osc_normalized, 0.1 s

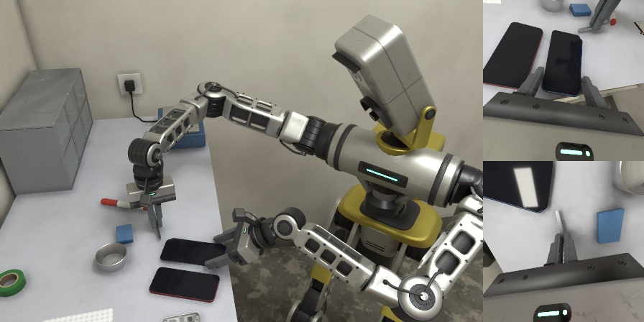R 441 -447 25, 3 5 -100, 82 -57 0, 5. L 423 -265 17, 36 -74 -57, -90 -43 -1, 72. Camera 936 186 741, -67 -49 -56, -59 81 0

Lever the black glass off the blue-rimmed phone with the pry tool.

[0.016, 0.022, 0.000, 0.000, 0.000, 0.000, 1.00, 0.000, 0.000, 0.000, 0.000, 0.000, 0.000, -0.67]
